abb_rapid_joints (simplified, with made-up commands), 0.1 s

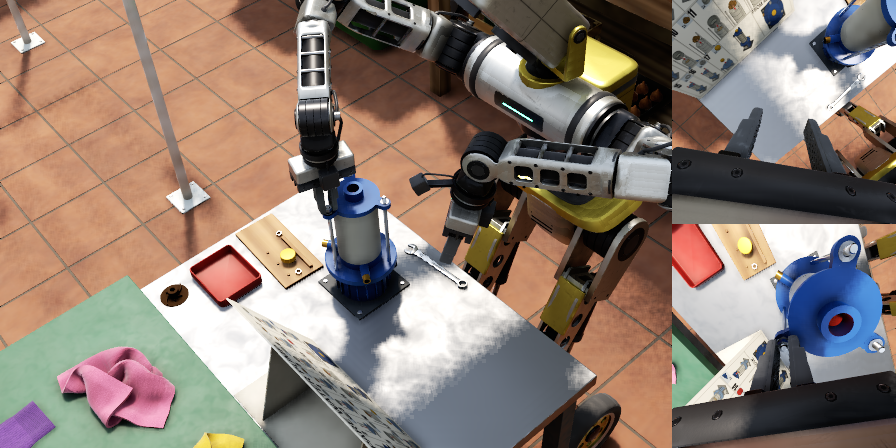R joints 129 31 -125 97 -59 75 157, 452 -151 281, 1 0 -100, -96 27 0, 12. L joints 138 42 -117 116 -59 68 11, 388 115 336, 15 -21 -97, -80 -59 0, 50. Torso joints 382. Base. Camera 1080 853 1438, -38 -59 -71, -78 62 -10
T_ROB_R: MoveAbsJ [128.7,31.2,-125.0,97.2,-58.6,75.3,157.4], v10, fine, tool0;
T_ROB_R: g_MoveTo 12.1;
T_ROB_L: MoveAbsJ [138.0,41.6,-117.4,116.0,-58.7,68.1,10.7], v10, fine, tool0;
T_ROB_L: g_MoveTo 49.8;
Set_torso [381.8];
Set_base [0.0,0.0,0.0];

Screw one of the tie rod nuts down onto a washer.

T_ROB_R: MoveAbsJ [129.7,30.8,-126.4,97.4,-57.7,74.5,167.2], v60, fine, tool0;
T_ROB_R: g_MoveTo 8.3;
T_ROB_L: MoveAbsJ [138.0,41.6,-117.4,116.0,-58.7,68.1,10.8], v10, fine, tool0;
Set_base [0.1,0.0,0.0];
